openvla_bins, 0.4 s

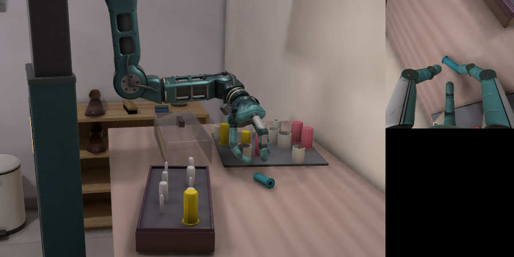R 167 70 1267, 24 93 -28, -33 35 88, 39, tips 0 -28 153, 24 14 152, -24 14 152. Base. Camera 1279, 1 -96 -29

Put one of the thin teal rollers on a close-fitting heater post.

128 128 129 122 118 124 68 128 128 128 128 128 128 128 128 128 128 128 128
